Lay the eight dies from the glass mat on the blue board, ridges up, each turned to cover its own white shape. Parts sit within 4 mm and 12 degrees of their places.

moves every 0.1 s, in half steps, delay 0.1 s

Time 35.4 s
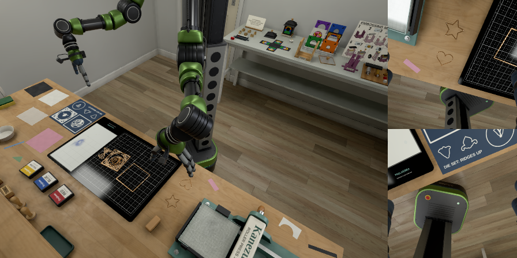C544 R361655502500600500438500578126t500425646i512574647m488574647e417592570 L489648364499600499406500533126t500575645i512426647m488426647e502591445

R502498504 L502498504
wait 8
R500498504500502500500t500501500i500499500m500499500
R492498517503510501500t500509500i500491500m500491500
R483498532505522502500t500512500i500488500m500488500
R475498546510532502500t500511500i500489500m500489500
R470498555510540502500t500510499i500490499m500490499
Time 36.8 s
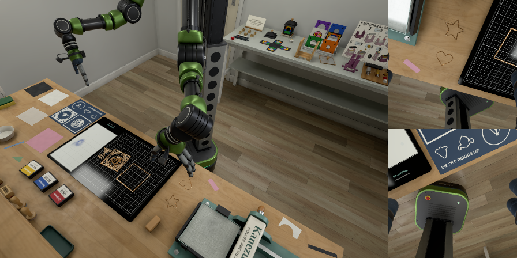C544 R359655505500600502444498583112t500435646i512564647m488564647e418593572 L489648363499600499406500533126t500575645i512426647m488426647e502591445

R467496559511544504500t500511500i500489500m500489500
R470496560510544502500t500511500i500489500m500489500
R470494560510546502500t500512500i500488500m500488500
R472492559508546503500t500511497i500489496m500489496
